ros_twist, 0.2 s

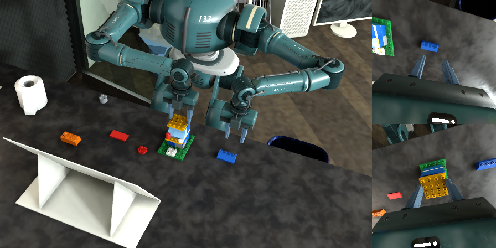R 362 75 118, 0 0 -100, -1 100 0, 56. L 375 282 122, 1 0 -100, 0 100 0, 43. Base. Camera 1390 462 1169, -67 -24 -70, -37 93 4

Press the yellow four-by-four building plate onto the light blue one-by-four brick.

right_twist: {linear: {x: 0.000, y: 0.000, z: -0.008}, angular: {x: 0.00, y: 0.00, z: 0.02}}
right_gripper: {position: 0.046}
left_twist: {linear: {x: 0.000, y: 0.000, z: 0.000}, angular: {x: 0.00, y: 0.00, z: 0.00}}
left_gripper: {position: 0.043}
cmd_vel: {linear: {x: 0.000, y: 0.000}, angular: {z: 0.00}}
